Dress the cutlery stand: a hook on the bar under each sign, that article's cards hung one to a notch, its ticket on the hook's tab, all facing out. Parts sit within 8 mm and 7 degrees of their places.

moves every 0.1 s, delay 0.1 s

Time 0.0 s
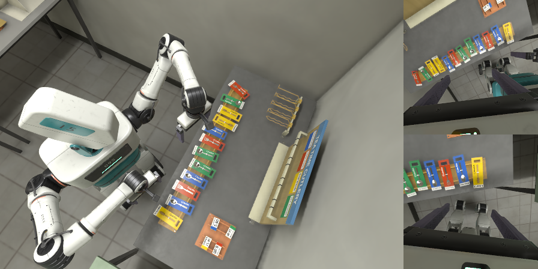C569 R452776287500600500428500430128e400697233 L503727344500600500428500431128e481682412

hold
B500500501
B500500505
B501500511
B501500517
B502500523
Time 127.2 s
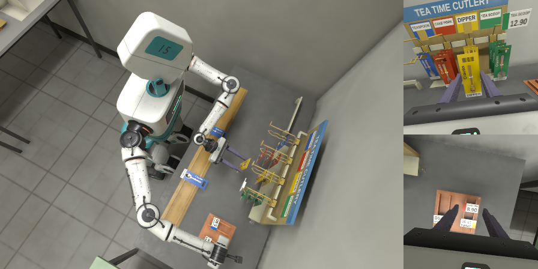C569 R536811221513599494456500410073e460735259 L569785318587522456454500411054e548744407

L502498495498501496500
hold
hold
R499507501 L507499497
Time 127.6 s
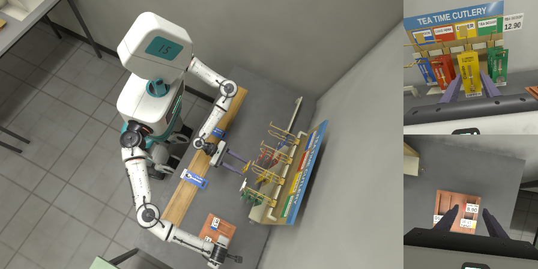C569 R536811221513599494456500410073e460735259 L570785315588514454454500411054e546745405

R498515501500500501500 L514499493500500501500
R498521501 L518502490
R499521501 L519505490
R499519500 L518506491e498502497
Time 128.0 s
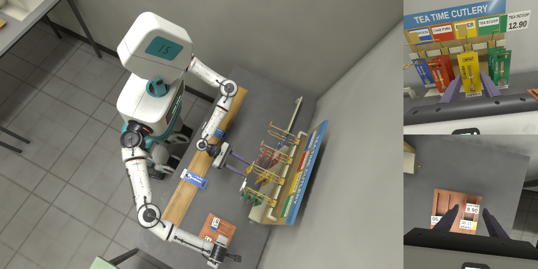C569 R535817222512599494456500410073e461737259 L575785312588515454454500411054e546745405

R500515500500500500484 L516507492501500500519e498500497
R500509500 L510506495
R499504500 L504504498
R500501500 L500502500
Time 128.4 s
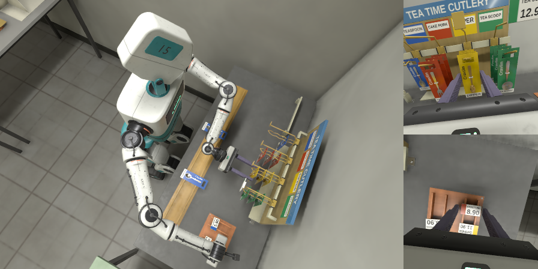C569 R535824222512599494456500410072e462740259 L581787309588515455454500411067e545746404

hold
hold
L500500501500500501500
L496500503
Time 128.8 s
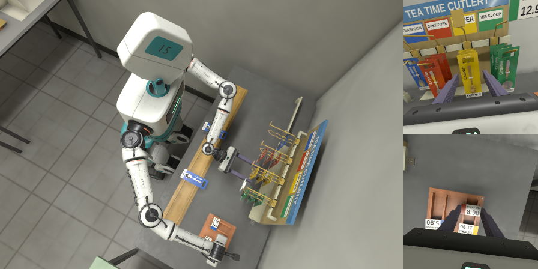C569 R535824222512599494456500410059e462740259 L581788309588515454454500411073e545747404

L492498507501500502500
R500498500 L490497515502500504500
R500493500500500499500 L492495525502500505500
R500484505498500497500 L500495537503499506500e516485529
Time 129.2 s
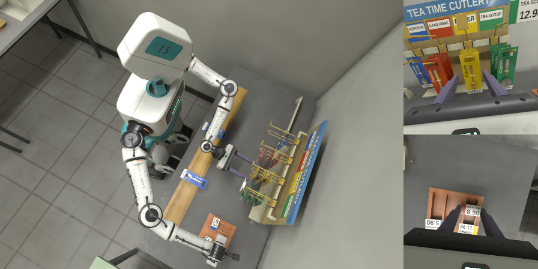C569 R535824222512599494456500410059e462740259 L578787312587519455454500411073e547745407

R499477511497500494500 L507494544503499507500e518480538
R499471520496500491500 L511494548504500507500e518482547
R499467529495500488500 L514495550504500507500
R498464538494500486500 L516495551504499507500e511481554
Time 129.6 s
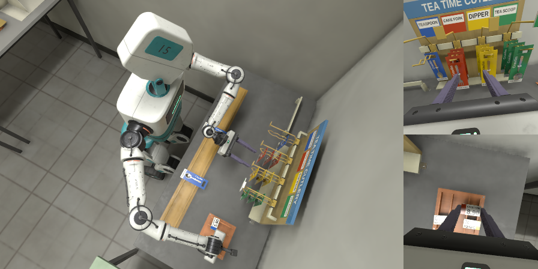C569 R535814226520597489456499410059e451736256 L580785330585530456454500411073e555738423

R497463542493500485500 L516495551504499508500e506480555
R497463544493500485500 L515495551504499508500e501482556
R497463545493500485500 L515495551503499508500e496485557
R498463545494500485500 L515495550504500507500e491485558
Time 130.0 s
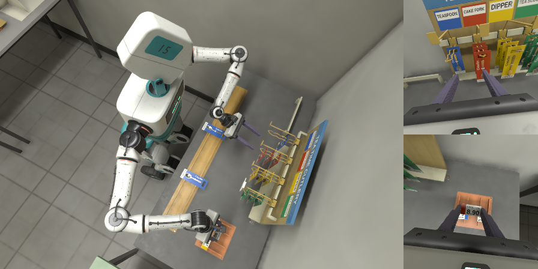C569 R534798244541588478455499411059e431735256 L587783353581542458454500411073e558731448

R500464545494499485500 L515495550504500507500e486487557
R504468545493499485500 L515495550504499508500e482490555
R510471545493500485500 L515495551504499508500e477491553
R518474547493500485500 L515495551504499508500e474492549
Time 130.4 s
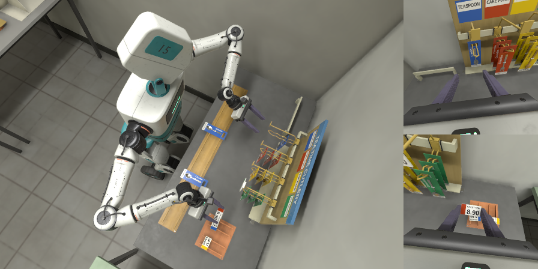C569 R534782263560573469455499411059e424735257 L594780375576553461454500411073e553725473

R523477547493500485500 L515495551504500508500e471496545
R525478548493500485500 L515494551504500507500e470499541
R525478548493500485500 L514495550504499507500e471502536
R526478548493500485500e573491513 L512495545504499507500e475503528
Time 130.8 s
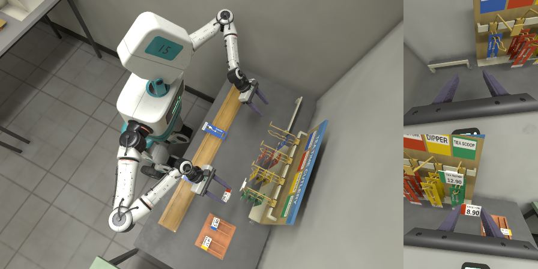C569 R544771284575554461454499411059e441732256 L601778397569563465454500411073e540723494

R526478548493500485500e577493522 L511496538503500506500e480504519
R525477548492500484500e575497531 L508498527502500504500
R525478549492500484500e571500538 L505499517502500502500
R525478549493500485500e564501545 L502499508
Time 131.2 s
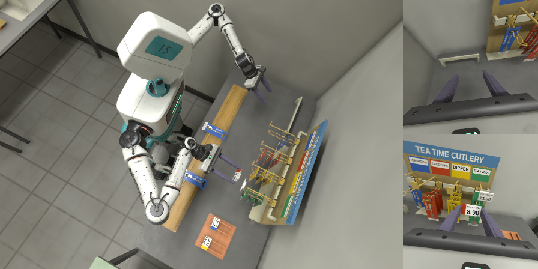C569 R555761305585530456454500411059e474729264 L606776414563570467455499411073e531725504

R524477549493500485500e556500550
R524479547492500486500e547496552
R525482545493499486500e538466560
R525484539493499487500e528455563
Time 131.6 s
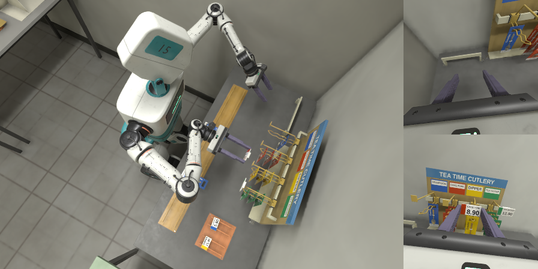C569 R566751326588505453453500412059e499729285 L607775416563571468455500411073e531725505

R525485532494500488500e519472553
R521491523496500492500e512492534
R515496513497500495500e507501518
R508498506e503502508
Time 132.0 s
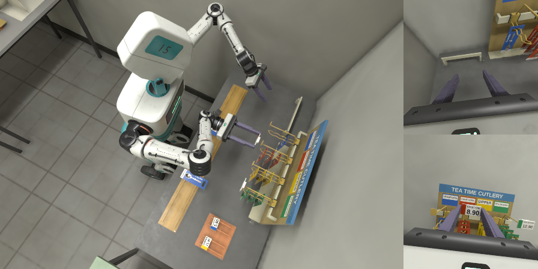C569 R577745340587485453453500412059e509717308 L606776416563571468455500411073e531725505

hold
R500500501
R500500500500499500500
hold
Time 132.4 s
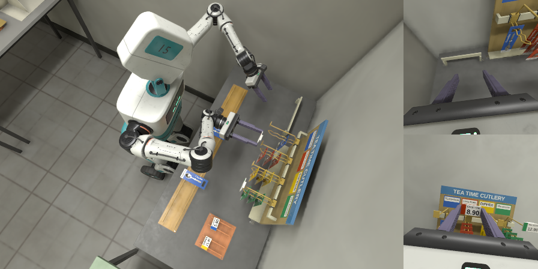C569 R579745341587483454453500412059e510717310 L606776416563571468455500411073e531725505

hold
R505505498
R510509495
R510509494
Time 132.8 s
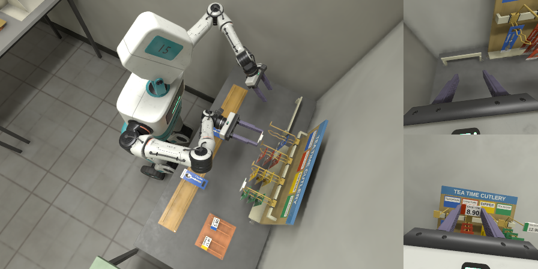C569 R580746341587483454454500411059e510718309 L606776416563571468455500411073e531725505

R508506496
R506504497
R503504498
R501505499
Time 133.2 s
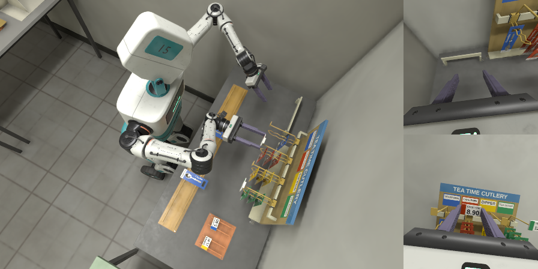C569 R584749339587483454453500411060e511720308 L606776416563571468455500411073e531725505

R501507499
R501508500
R500507500e501501502
R500507500
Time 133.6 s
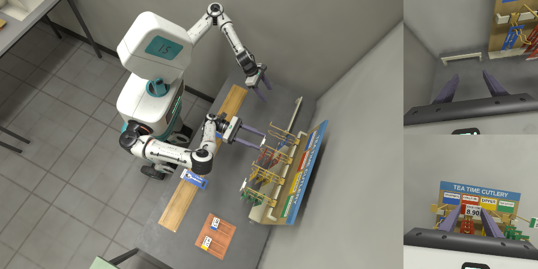C569 R584751339587483454453500411060e511722309 L606776416563571468455500411073e531725505

R500506501
hold
R500501500
hold
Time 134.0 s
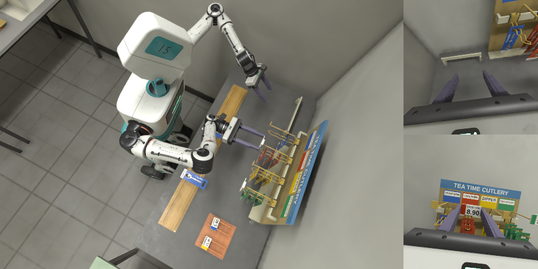C569 R584754339587483454453500411059e512723310 L606776416563571468455500411073e531725505

hold
R500500500500500500514
hold
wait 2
L498502499500500501494
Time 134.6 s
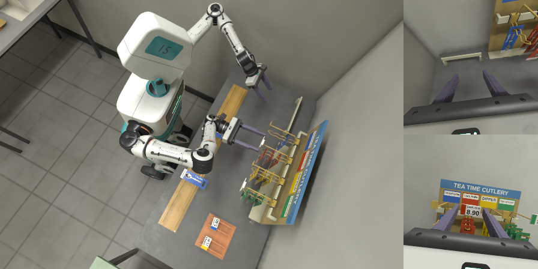C569 R584754339587483454453500411073e512723309 L606776416563571468455500411073e531725505

L493504497501500503500
L485509492503500506500
L475514486505500509500
R498500501 L466520480506500512500
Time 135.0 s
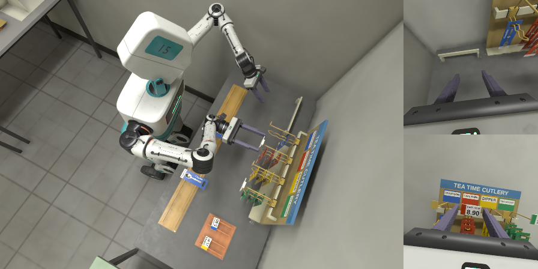C569 R584754339587483454453500411073e512723309 L602778413558576470455500411067e532724503

R495500502501499501500 L461523477507500514500
R489502503502499504500 L457524477507500515500e521485471
R483504501504500508500 L455524476507500516500
R479508496506501513500 L456524476508500516500
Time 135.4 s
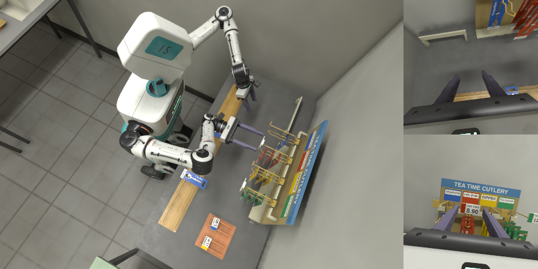C569 R580754340588488455454500411073e511722309 L584789404541589479455500411067e540719493

R478513486508501517500e488493473 L456524477508501516500
R480517476510500520500e480491461 L456523476507501516500
R481519469511500521500e473493454 L455523476507500516500
R482521466511500522500e467495451 L455523476507500516500
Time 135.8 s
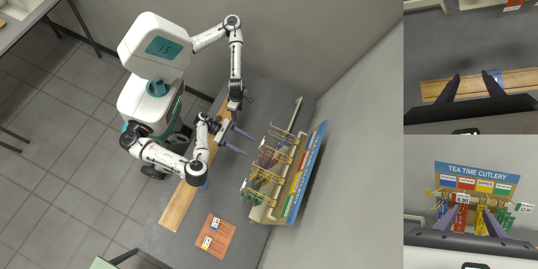C569 R571760333587518455454500411073e506720297 L564799394519598491454500411067e549716476

R482520465511501522500e463496453 L456522476507501516500
R481519466511501522500e460498457 L458521478507501515500
R480520466511500522500e457500461 L463519481506500513500
R479519466511500522500 L471514485504500510500
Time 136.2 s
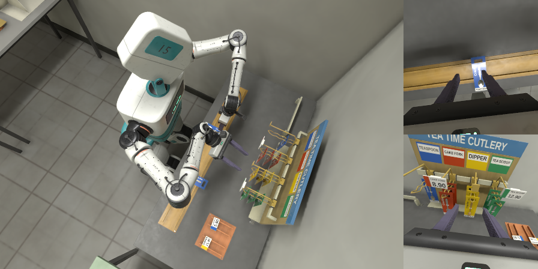C569 R563769318575552461454500411073e489718277 L545809384496600503454500411067e556719456

R479519467511500522500 L481509490503500507500
R479519468511498523500 L490505495
R479518468510495523500
R479517469509487523500 L499500499
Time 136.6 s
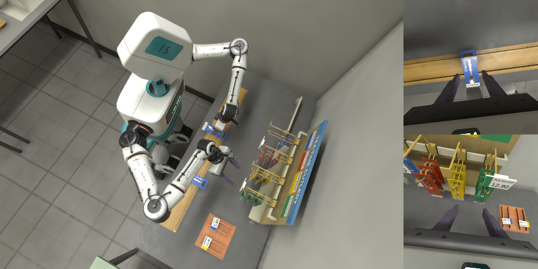C569 R553778303554580474456500410073e471720264 L538812381488599507454500411067e557722447

R478517470508477524500
R478516470505469524500
R479514471502463523500e495503498
R479513471499459522500e507500502
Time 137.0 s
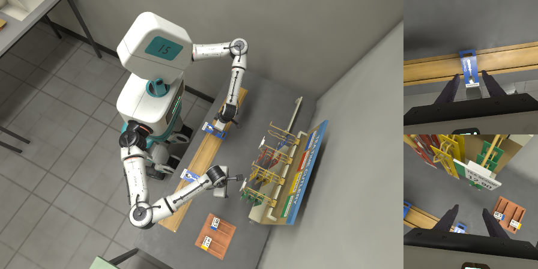C569 R543785290527596498492500400073e458725259 L537812380488599506454500411067e557722447

R478513468494456522500e516499505
R477514464490454522500e521499507
R478514461488453519500e517499506
R481514459487453515500
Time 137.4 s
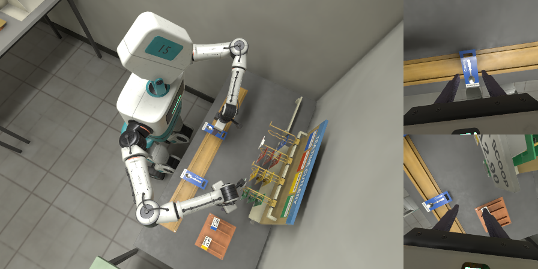C569 R534790275494600496556500417073e463725261 L537812380488599506454500411067e557722447

R485514459488453509500
R489515460492453504500
R492516461496454501500
R494517463498454500500e463509490 L500500500
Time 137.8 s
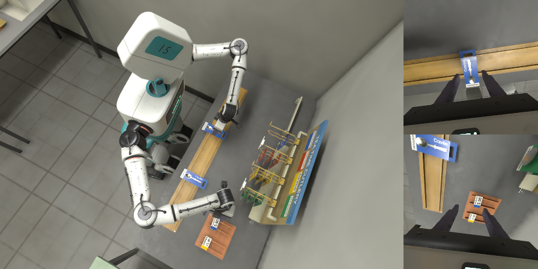C569 R527797257493597476596500474073e460727259 L537812380488599506454500411067e557722447

R494518464499453500500e461508492
R495517465500453500500e462510494
R495517465500453500500e466512496
R494517466500455499500e472508499
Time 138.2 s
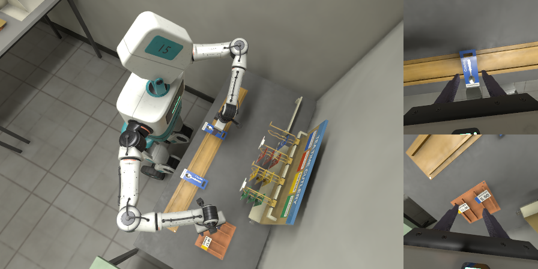C569 R524805242510597477591501542073e445731256 L537812381488599506454500411067e557722447

R494515470500459499500
R496511476500466499500
R497508483499477500500
R498506490499486500500
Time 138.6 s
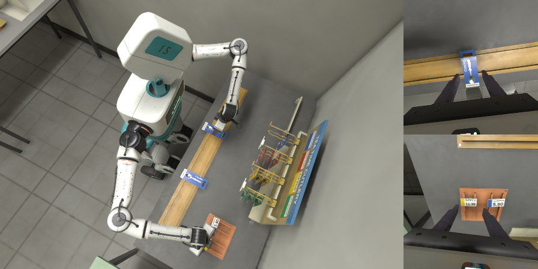C569 R522811229522597486554500584073e435734256 L537812380488599506454500411067e557723447

hold
hold
R500500500500500500500
hold
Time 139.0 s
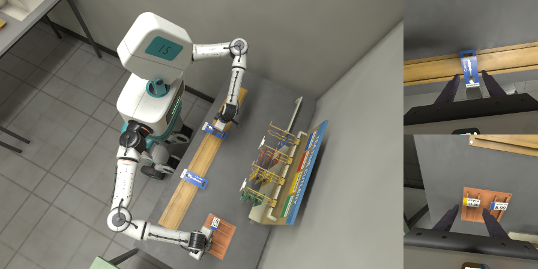C569 R522812228523597488547500588073e435735256 L538812381488599506454500411067e557723447

R500500500
hold
R500502500 L500502500
R500508501 L501509500500501501500
R499515501 L501516501
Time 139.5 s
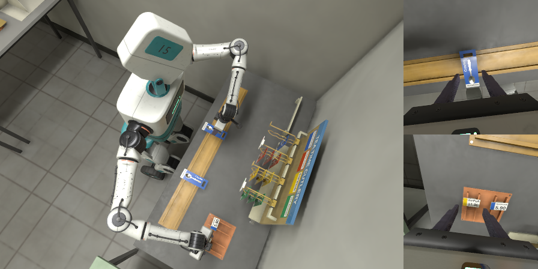C569 R522812228523597488547500588073e435735256 L538813380488599506454500411067e557723447

R499520501500499500500 L501521501e501506495
R500521500 L501521500e501506494
R500518500 L500518499e501509495
R500514500500500500484 L500514500500500499485e501508497
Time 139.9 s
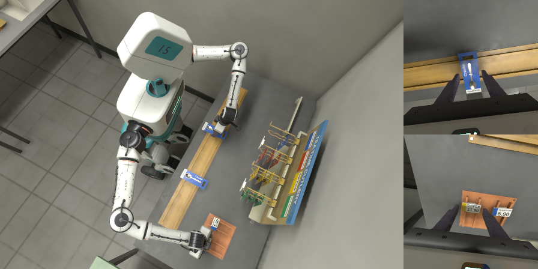C569 R521821228523597488546500589073e436736256 L538822381487599507453500412067e558726445

R500508500 L500508500
R500504500 L500504500
hold
hold
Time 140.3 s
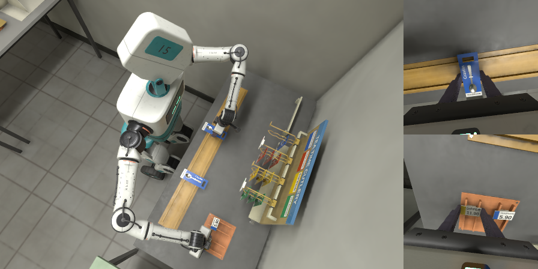C569 R521824228523597488546500589059e437737256 L538825381488599507453500412055e558728444

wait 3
R500500500 L501500501
R500497500 L501497500
R500492501500503500500 L502493499499500499500
R501484503500511500500 L505487498498500497500
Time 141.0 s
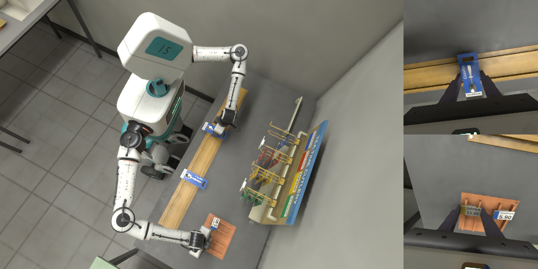C569 R521823228523597488547500588060e436737256 L538824380488599507453500412055e558728444

R502477509500521500500 L509484497497500494500
R503471516500533500500 L514483494495500490500
R503469522500542501500 L518483493493500486500
R503468528500548501500e521487501 L522484493492500484500
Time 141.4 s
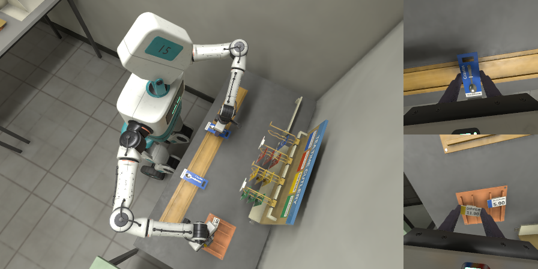C569 R522812233517597480577500564060e437735256 L543817378500600500453500412055e557724447

R503467531500550500500e530482503 L523485492492500484500
R502468532500551500500e534482505 L523485492492500484500
R502468533500552500500 L523485492492500484500
R503468534502552500500 L523484491492500484500
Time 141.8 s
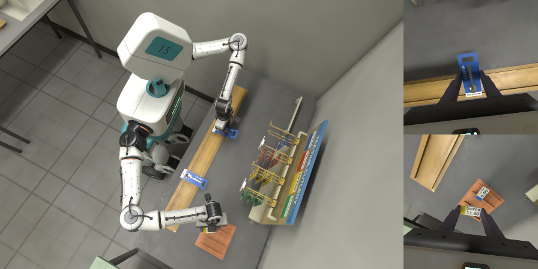C569 R523798247499597474600500494060e448729257 L553810375524596488453500412055e556717450

R504468535504552499500 L522484492492500484500e498492503
R506469537508552495500 L523484492492500484500e498493502
R510471539511551489500 L523484492491500484500e499497503
R515473539512551482500 L522484493491500484500
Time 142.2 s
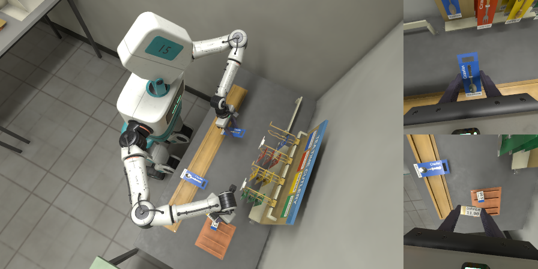C569 R526784263489599489566499425060e459723260 L563803371546586476453500412055e555714451

R519475538511550477500 L522483494492500484500
R521478535507547475500 L522485496493499484500
R522479532503545475500 L521485497493500485500
R523478531499540475500e494491501 L521485497492500485500e501506502
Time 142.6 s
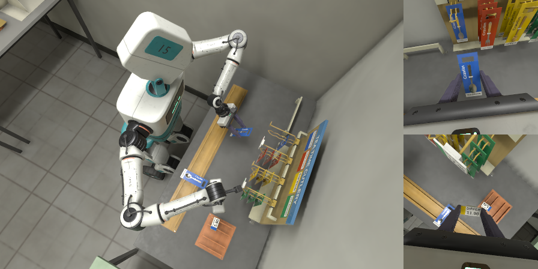C569 R535774278521598498499498400060e451723258 L572796369564569466454500411055e555715453

R524476532495534474500 L522484497492500484500e502507501
R523475533493523474500 L523484496492500484500e502510499
R523474533491512475500 L523484497492500484500
R523473533489506475500 L523486496492500483500e504521501
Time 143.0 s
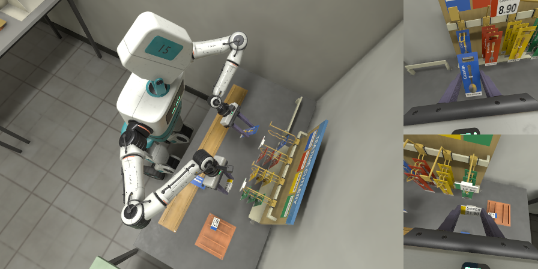C569 R545763293552582474456499410060e454717260 L582790367578547459454500411055e556719454

R523473534489502475500 L523488495491500483500e505529503
R524474534488500476500 L521493495492500485500e504533503
R526476532488500476500 L518495495494500487500e503529505
R527481528489500478500 L513497496496500491500e501521500
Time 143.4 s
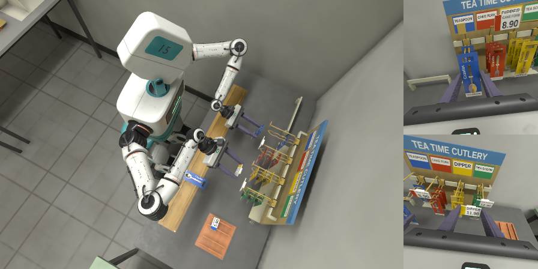C569 R556751307575551459453499412060e468710267 L592785365586523455454500411055e558730455

R526485524491499481500 L508498498497500494500
R519489516494499486500
R512494510496500491500
R506498504498500495500
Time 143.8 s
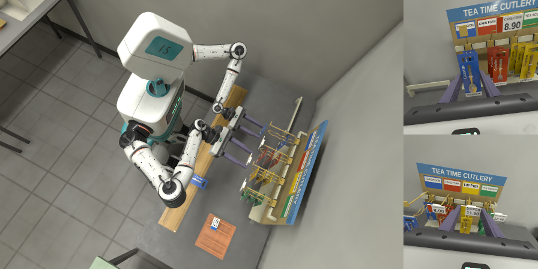C569 R565745316585526455453500412060e484709277 L595785364588515454454500411055e558736455

L500500499
R500500500 L500500499
hold
hold
hold
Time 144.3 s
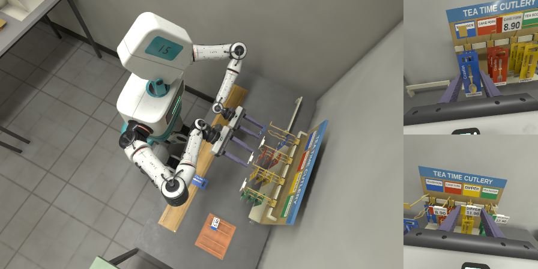C569 R566745317586523455453500412060e487709279 L595785364588515454454500411055e558736455

hold
R506503497499500500500
R511506494
R511507494
R509505495
